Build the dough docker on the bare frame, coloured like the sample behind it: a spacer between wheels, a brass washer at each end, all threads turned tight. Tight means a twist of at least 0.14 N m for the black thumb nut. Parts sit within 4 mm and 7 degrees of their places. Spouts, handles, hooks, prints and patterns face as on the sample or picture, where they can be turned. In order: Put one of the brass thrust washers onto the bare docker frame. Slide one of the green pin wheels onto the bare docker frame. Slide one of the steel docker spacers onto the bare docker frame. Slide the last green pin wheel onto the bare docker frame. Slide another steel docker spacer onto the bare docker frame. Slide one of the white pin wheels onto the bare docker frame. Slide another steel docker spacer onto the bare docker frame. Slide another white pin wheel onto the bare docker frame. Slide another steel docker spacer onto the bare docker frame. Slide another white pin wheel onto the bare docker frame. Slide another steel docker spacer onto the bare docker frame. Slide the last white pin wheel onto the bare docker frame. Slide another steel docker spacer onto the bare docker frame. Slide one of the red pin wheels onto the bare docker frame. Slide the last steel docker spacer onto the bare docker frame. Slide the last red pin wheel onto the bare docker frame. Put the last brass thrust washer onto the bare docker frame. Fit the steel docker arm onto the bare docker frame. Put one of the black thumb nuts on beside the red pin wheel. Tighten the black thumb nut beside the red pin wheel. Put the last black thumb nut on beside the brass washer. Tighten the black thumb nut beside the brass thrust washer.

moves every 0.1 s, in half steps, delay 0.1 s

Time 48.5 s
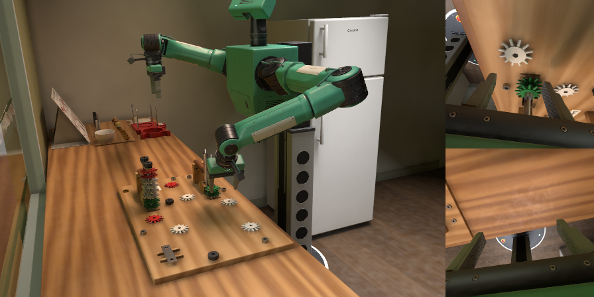C517 R426574676501600500468500595110e417525768 L496632553490589545402499480070e587548537

L513502494
hold
hold
L501498503
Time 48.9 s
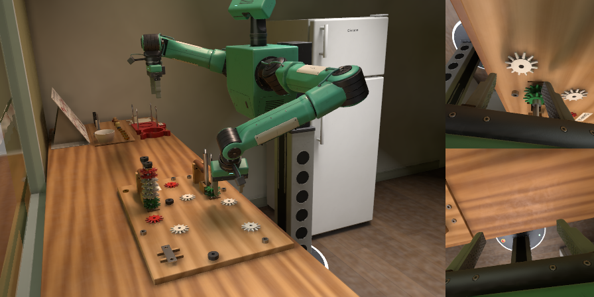C517 R426574676501600500468500595110e417525768 L498633552493589545401500485070e587548537

L501500503
L501510503
L501522503
L501526503
L501524503
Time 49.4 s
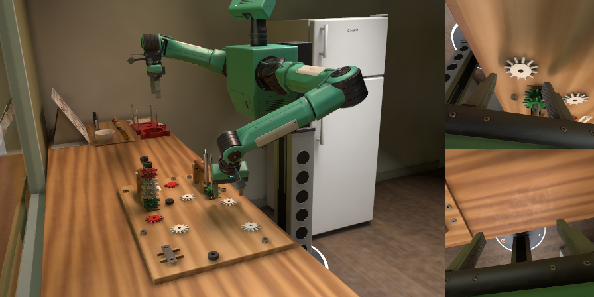C517 R426574676501600500468500595110e417525768 L498637551493589545401500485070e586549536

L501520503498502499500
L501518503
L501510503500500500500
hold
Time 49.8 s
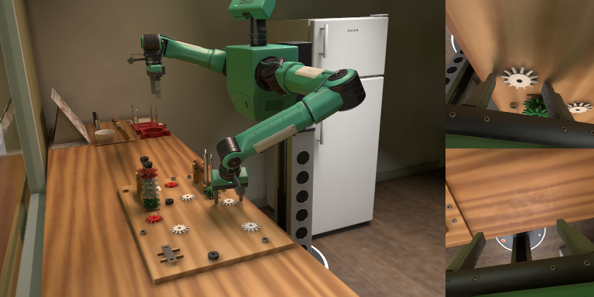C517 R426574676501600500468500595110e417525768 L498641552493589545401500485070e585551536

hold
L501498503500500500460
L501498503500500500460
L501498503500500500460
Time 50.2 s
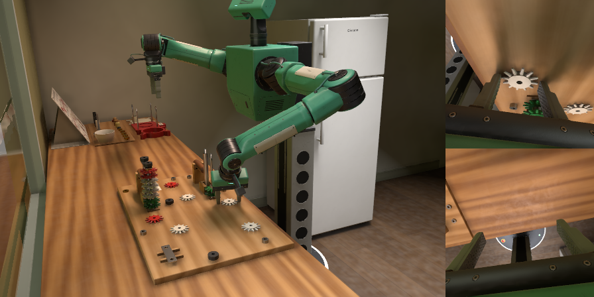C517 R426574676501600500468500595110e417525768 L498641551493589545401500485055e584551536

L501498503500500500490
L501498503500500500490
L501498503500500500490
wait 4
L501476503
L500450504498498499500
L494420509498496499500
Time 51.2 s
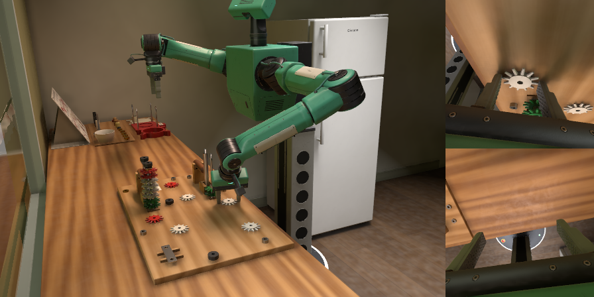C517 R426574676501600500468500595110e417525768 L498639551493589545401500485055e586549536

L490402513500496500500
L488392515500494500500
L487392516500494500500
L486392518500494500500
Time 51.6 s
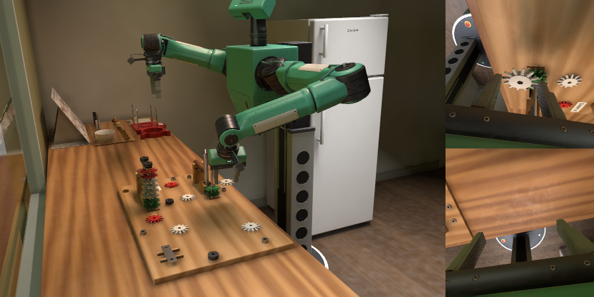C517 R426574676501600500468500595110e417525768 L496619554492589544402500481055e590545538

L481398521500492500500
L466426536500484500500
L454460551500476500500
L452488552500476500500
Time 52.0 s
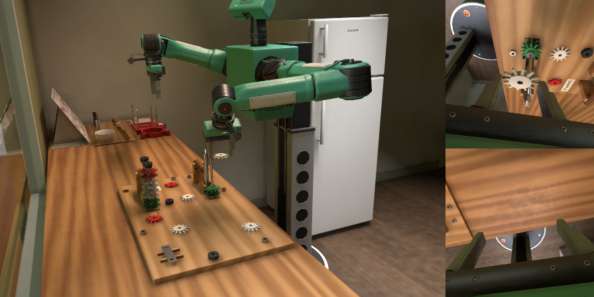C517 R426574676501600500468500595110e417525768 L491601560488589543404500472055e589546538

L462500543502480501500
L479504526502488501500
hold
hold
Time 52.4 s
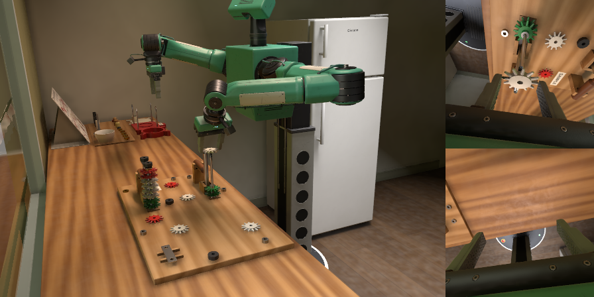C517 R425574676501600500468500595110e417525768 L484601567483589542408501461055e586548536

hold
L503504503
L504512501
L504518501
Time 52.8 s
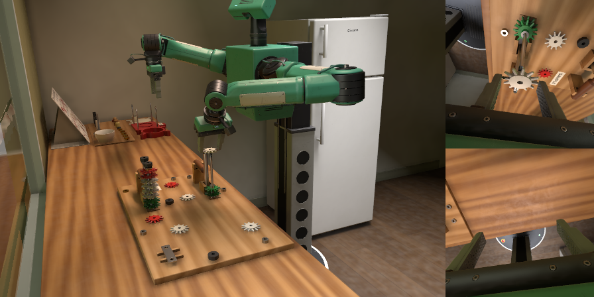C517 R426574676501600500468500595110e417525768 L484602567483589542408500461055e586548536

L504524501
L503540503
L501558503497500501500
L501570503
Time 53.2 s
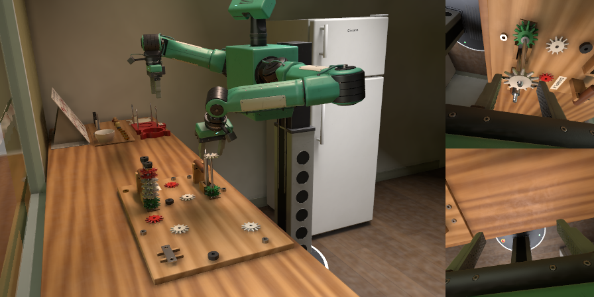C517 R426574676501600500468500595110e417525768 L485609567483589542408500461055e586548536

L501574503
L501572503500500500500
L502566501
L501550503
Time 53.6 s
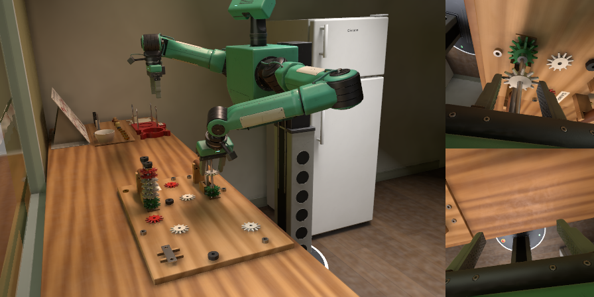C517 R426574676501600500468500595110e417525768 L484624567483589542408500461055e583551535

L503532503500500500515
L503514503
hold
hold
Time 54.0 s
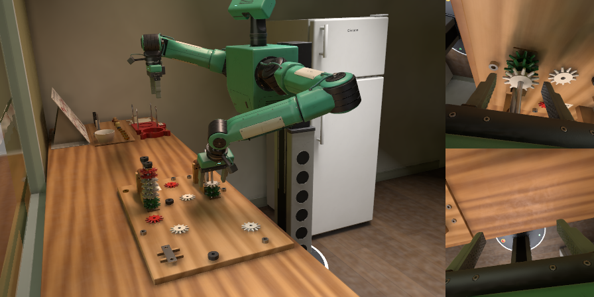C517 R426574676501600500468500595110e417525768 L485631566483589542408500461070e582552535

hold
hold
L507488483
L509478461500500500461
L493476435
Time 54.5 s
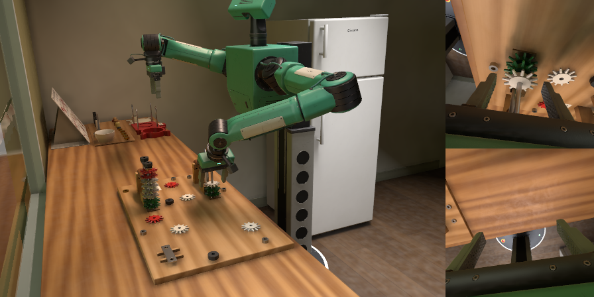C517 R426574676501600500468500595110e417525768 L485629562483589542408500461069e583551535

L466482429
L433490463500504500500
L413496509498508499500e419558481
L410500549498510499500
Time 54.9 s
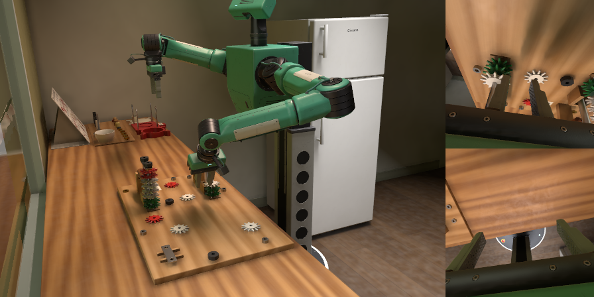C517 R426574676501600500468500595110e417525768 L473627555484589543407501464031e573559533

L417496569497510501500
L426498578499510502500
L431498583499510502500
L434500586500508500500
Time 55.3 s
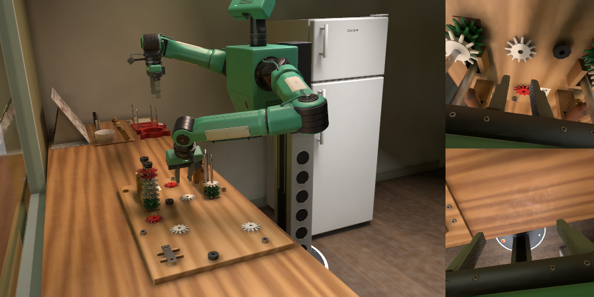C517 R426574676501600500468500595110e417525768 L457627570487589543404500471031e556569532

L439504590500508500500
L448508594500508500500
L459512600499508502500
L474516604e436528516
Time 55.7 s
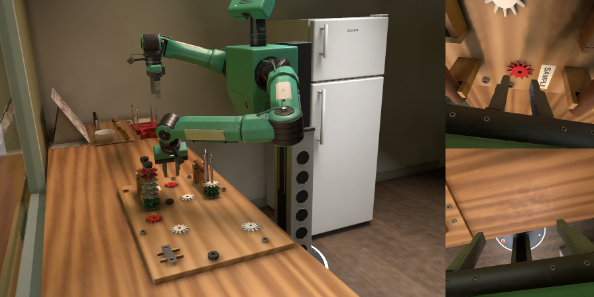C517 R425574676501600500468500595110e417525768 L446629589490589544403500477031e540577535

L488520601e447524516
L498518581500502500500
L503514559
L503506531
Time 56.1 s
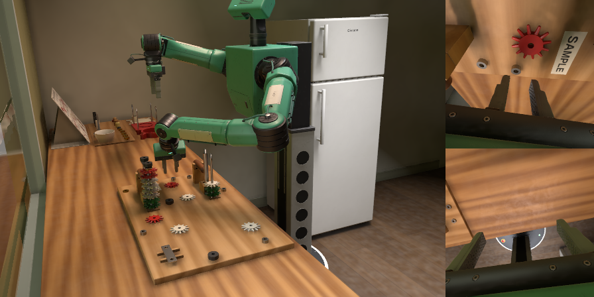C517 R426574677501600500468500595110e417525768 L445633606490589544402500478031e532581538

L504502512
hold
hold
hold
hold
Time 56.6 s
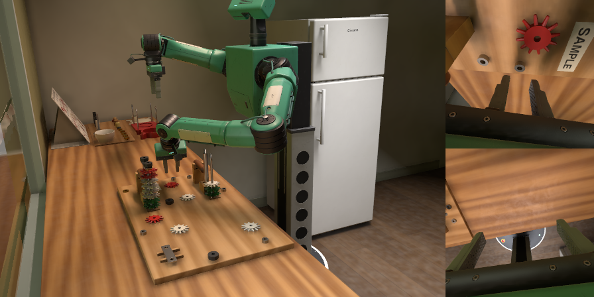C517 R426574676501600500468500595110e417525768 L445633607490589544402500478031e531581538

hold
L500498500
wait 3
L502510505
L503522508
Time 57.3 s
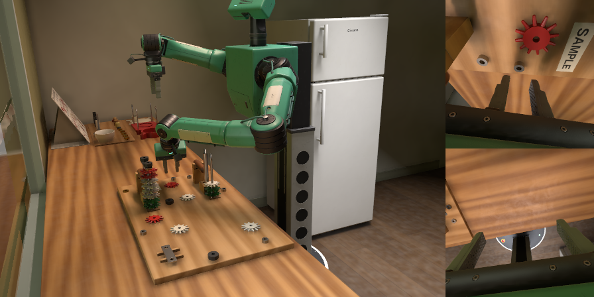C517 R426574676501600500468500595110e417525768 L445634607490589544402500478031e531582538

L506528507
L505524504
L503520503
L501518503
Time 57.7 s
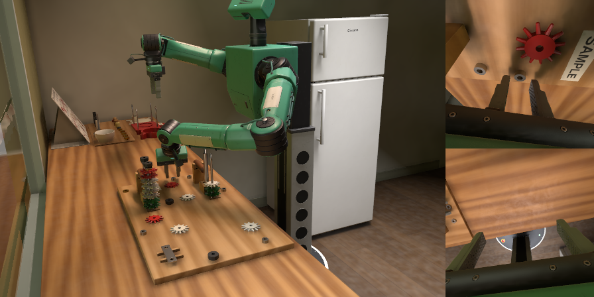C517 R426574676501600500468500595110e417525768 L446640608490589544402500478031e532584538

L501510503
hold
L501498503
L501498503500500500469
hold
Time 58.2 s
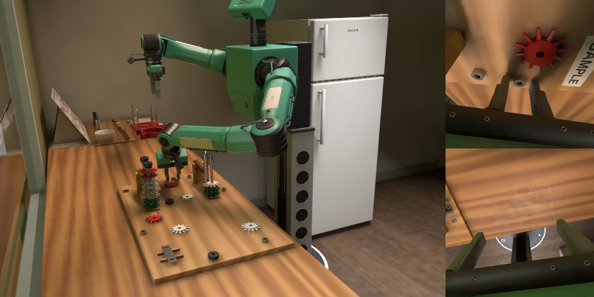C517 R426574676501600500468500595110e417525768 L446641608490589544402500478030e532584539

hold
hold
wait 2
L503478497
L507454492
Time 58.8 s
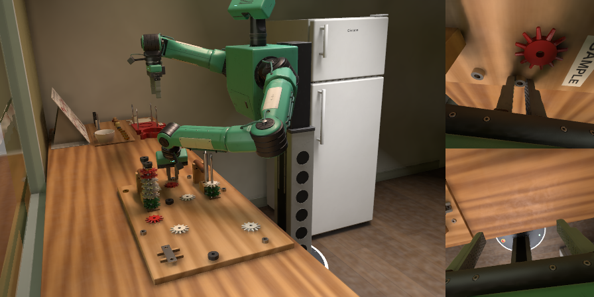C517 R426574676501600500468500595110e417525768 L446641608490589544402500478017e532584538

L520432476499498502500
L535422460500496500500
L544418448500494500500
L547420445
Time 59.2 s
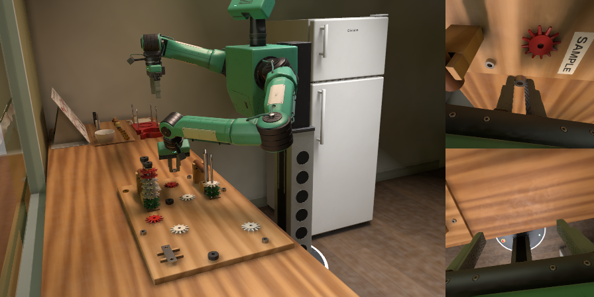C517 R426574676501600500468500595110e417525768 L450627602489589544403500476017e541576534

L545422445500496500500
L545422445500496500500
L550424444501494498500
L556428445501494498500
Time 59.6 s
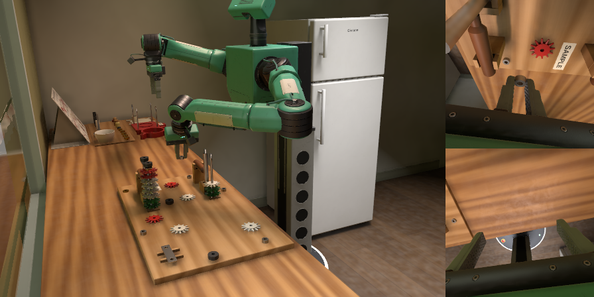C517 R426574676501600500468500595110e417525768 L460611589487589544404499473017e555566532

L563438443500492500500
L569452443500490500500
L576474442500490500500
L576494442500490500500
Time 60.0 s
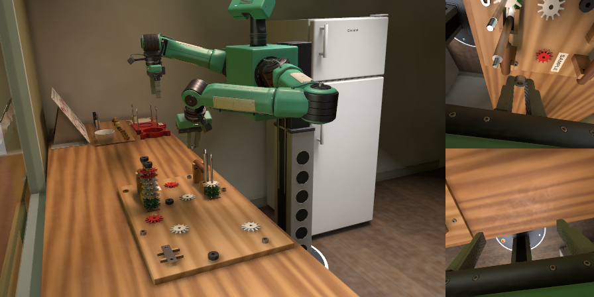C517 R426574676501600500468500595110e417525768 L473600577484589543406499467017e574555533

L562504451500492500500
L542506465499494497500
L521504480
hold
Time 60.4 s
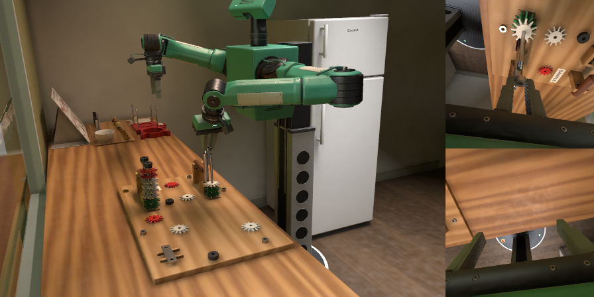C517 R426574676501600500468500595110e417525768 L484601567482589542408500461017e586548536

hold
hold
hold
hold
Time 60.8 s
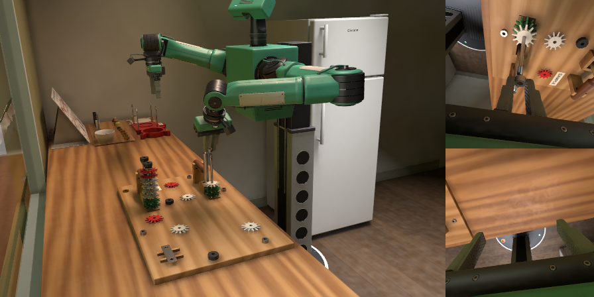C517 R426574676501600500468500595110e417525768 L484601566483589542408500462017e586548536

hold
L502498505
hold
hold
hold
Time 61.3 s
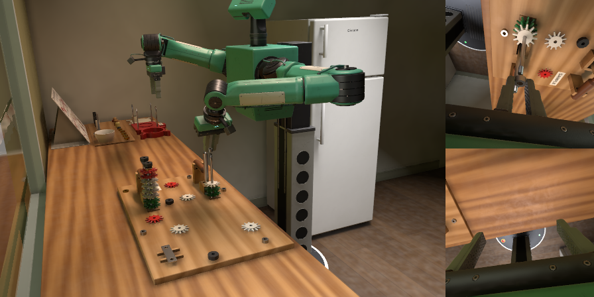C517 R426574676501600500468500595110e417525768 L484601567483589542408500461017e586548536

L504504501
L504510501
L504516501
L501520503
L501536503
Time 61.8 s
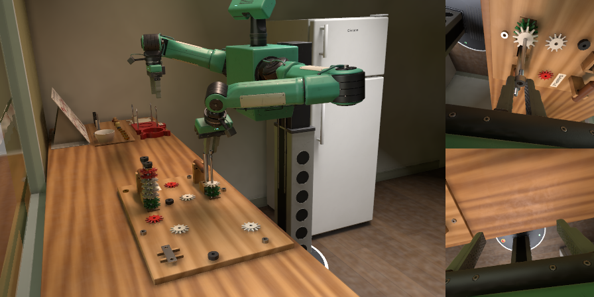C517 R426574676501600500468500595110e417525768 L485604566483589542408500461017e586548536

L501554503
L501566503
L499568502
L501568503
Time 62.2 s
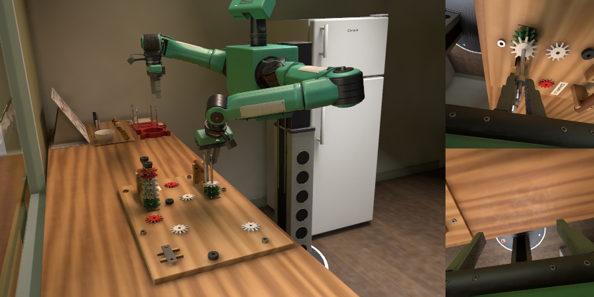C517 R426574676501600500468500595110e417525768 L484616566483589542408500462017e584550536

L501564503
L501548503
L501530503499500502514
L503512503
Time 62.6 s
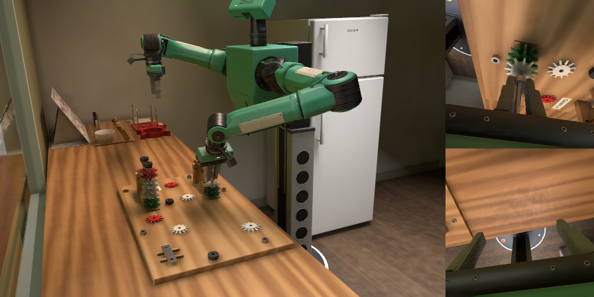C517 R426574676501600500468500595110e417525768 L484628566483589542408500462017e582552535

hold
hold
hold
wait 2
L507488483500500500539
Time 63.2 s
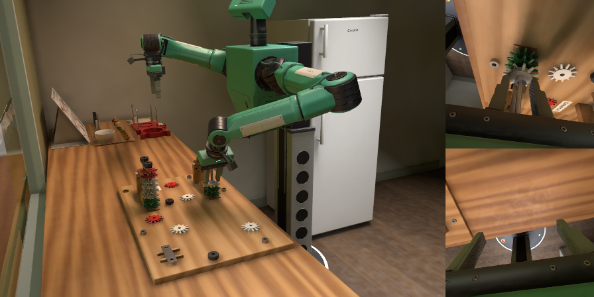C517 R426574676501600500468500595110e417525768 L484629566482589542408500462031e582552535

L511482461
L505482433500502500500
L491492415500506500500
L472502407500508500500
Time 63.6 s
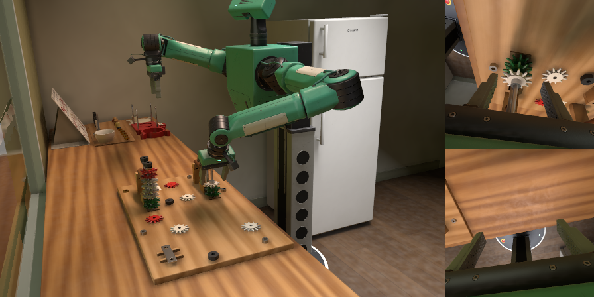C517 R426574676501600500468500595110e417525768 L485626556483589542407500462070e583551535

L460510409500510500500
L456514410500510500500e436542483
L456514410500510500500
L456512410500510500500
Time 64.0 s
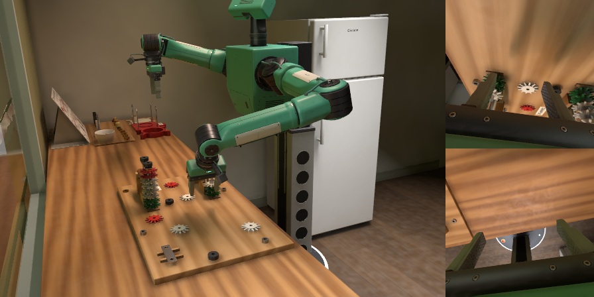C517 R426574676501600500468500595110e417525768 L477629536486589544405500469070e571559533

L457514412500510500500
L455514412497510501500
L456514414497510501500
L465510430498508499500
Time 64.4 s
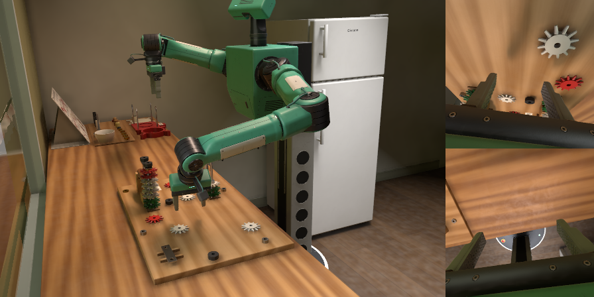C517 R426574676501600500468500595110e417525768 L467632517489589545403500476070e554567532

L476506452
L488502476497502501500
hold
hold
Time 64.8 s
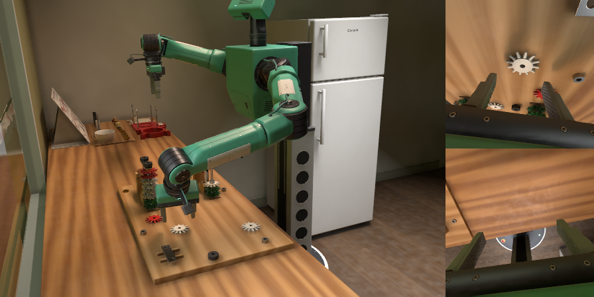C517 R426574676501600500468500595110e417525768 L462633508490589545402500479070e546570533

hold
hold
hold
hold
